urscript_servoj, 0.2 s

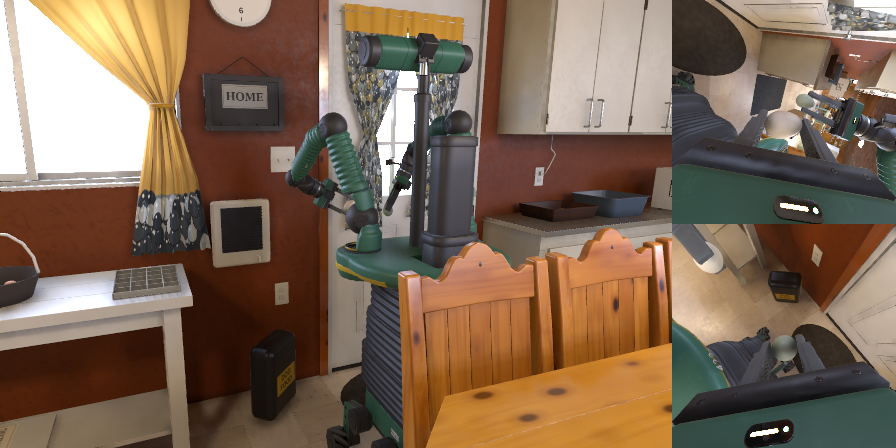R joints 38 -13 36 126 35 59 96, 380 -86 991, 17 37 -91, 91 -42 0, 39. L joints 63 14 44 124 49 78 -43, 372 96 1006, 0 -88 -47, 1 -47 88, 54. Torso joints 522. Base. Camera -1252 853 1307, 90 -39 -20, -39 -92 0
servoj([0.6551, -0.2253, 0.6279, 2.2010, 0.6126, 1.0328, 1.6833]) # right
rq_move(163) # right
servoj([1.1003, 0.2438, 0.7682, 2.1653, 0.8579, 1.3648, -0.7490]) # left
rq_move(129) # left
set_torso([0.522])
set_base([0.000, 0.000, 0.0000])

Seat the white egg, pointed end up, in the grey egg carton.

servoj([0.6549, -0.2259, 0.6289, 2.2005, 0.6119, 1.0325, 1.6851]) # right
rq_move(171) # right
rq_move(137) # left
set_base([0.000, 0.042, 0.0017])
